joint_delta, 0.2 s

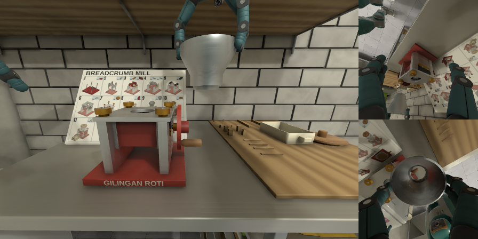R joints 112 64 -70 97 -67 105 21, 430 -176 270, -1 -3 -100, -75 -66 2, 102, tips 0 -61 146, 12 59 147, -12 58 147. L joints 99 77 -71 112 -65 70 71, 438 149 197, 11 -41 -91, 97 26 1, 126, tips 0 75 146, 12 -74 146, -12 -74 147. Torso joints 481. Base. Head -20 14. Camera 196 -32 186, 91 -33 -24, -34 -94 0

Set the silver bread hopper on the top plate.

R529411481420487492519485t500518501i500486501m500485501 L503503502502501501501500t500500500i500500500m500500500 T498 B500500500
